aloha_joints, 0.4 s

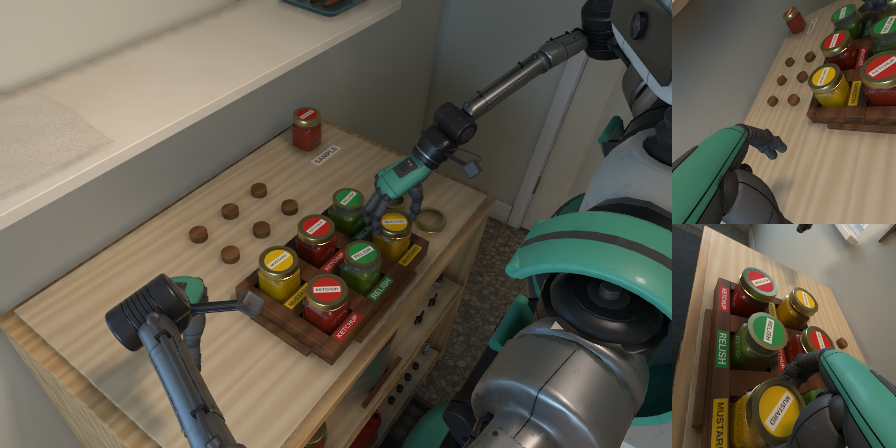R joints 107 59 -126 124 72 -29 15, 399 -106 121, -1 1 -100, 54 84 0, 67, tips 13 5 124, 24 87 126, 6 87 125, -10 42 56, -22 41 51. L joints 89 86 -92 107 106 -49 -33, 464 338 189, 1 0 -100, -71 71 0, 90, tips 15 6 124, 23 -99 125, 6 -99 126, -10 -40 66, -22 -39 60. Torso joints 275. Base. Camera 76 574 812, 41 -60 -69, -80 -59 4
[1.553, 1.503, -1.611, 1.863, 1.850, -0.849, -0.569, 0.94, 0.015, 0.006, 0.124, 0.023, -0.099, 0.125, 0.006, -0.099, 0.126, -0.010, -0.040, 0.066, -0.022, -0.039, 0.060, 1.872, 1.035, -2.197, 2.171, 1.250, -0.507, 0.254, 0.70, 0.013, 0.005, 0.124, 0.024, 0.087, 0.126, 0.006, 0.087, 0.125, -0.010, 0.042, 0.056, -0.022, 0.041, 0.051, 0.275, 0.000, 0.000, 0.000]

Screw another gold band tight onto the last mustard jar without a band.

[1.552, 1.503, -1.612, 1.861, 1.853, -0.849, -0.573, 0.95, 0.016, 0.006, 0.125, 0.024, -0.099, 0.125, 0.006, -0.099, 0.126, -0.010, -0.040, 0.065, -0.021, -0.039, 0.060, 1.670, 0.999, -2.012, 2.314, 0.621, -0.972, 1.296, 0.54, 0.019, 0.035, 0.121, 0.022, 0.074, 0.125, 0.006, 0.076, 0.124, -0.011, 0.042, 0.056, -0.021, 0.042, 0.050, 0.275, 0.000, 0.000, 0.000]
